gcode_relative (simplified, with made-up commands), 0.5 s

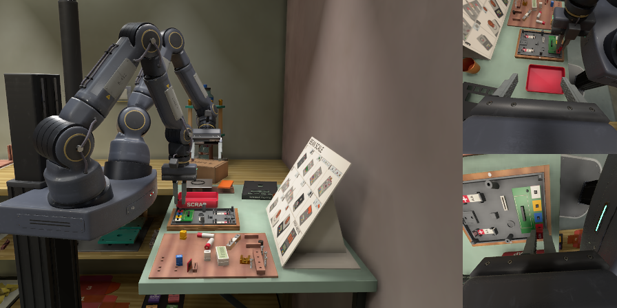R 253 116 53, 0 0 -100, -98 -20 1, 13. L 296 317 159, 14 -69 -71, -98 -20 0, 90. Base. Camera 616 -1023 443, -16 97 -19, 99 17 1

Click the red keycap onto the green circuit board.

T1 G91 G1 X0.5 Y0.0 Z-10.1 A-0.2 B-0.4 C0.5 S0.0
